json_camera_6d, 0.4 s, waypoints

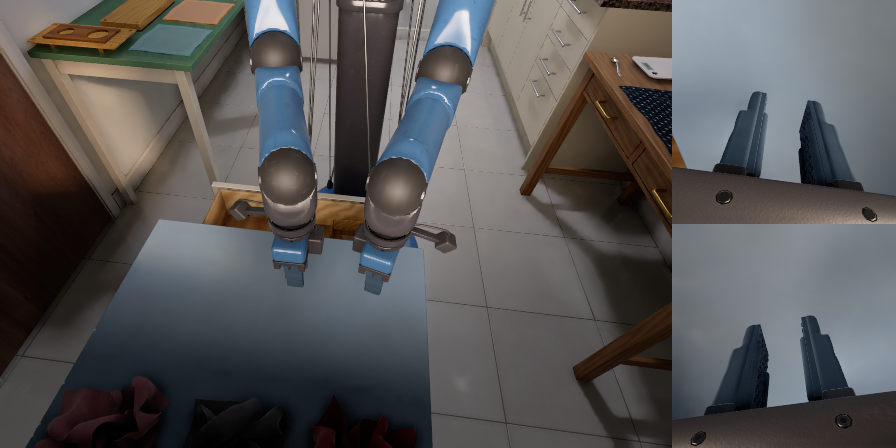R -68 84 642, -3 66 75, 11 -75 66, 28. L 71 96 636, -3 65 76, -37 70 -61, 28. Base. Camera 727, 3 -65 -76
{"right": {"position": [-0.068, 0.084, 0.642], "rotation": [-0.993, -0.101, 0.055, 0.112, -0.747, 0.655], "gripper": 0.028}, "left": {"position": [0.071, 0.096, 0.636], "rotation": [0.928, 0.301, -0.218, -0.370, 0.701, -0.610], "gripper": 0.028}, "base": [0.000, 0.000, 0.000]}

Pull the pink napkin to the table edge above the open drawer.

{"right": {"position": [-0.069, 0.085, 0.642], "rotation": [-0.993, -0.101, 0.055, 0.112, -0.747, 0.655], "gripper": 0.028}, "left": {"position": [0.071, 0.097, 0.636], "rotation": [0.929, 0.300, -0.217, -0.369, 0.702, -0.610], "gripper": 0.028}, "base": [0.005, -0.010, 0.000]}
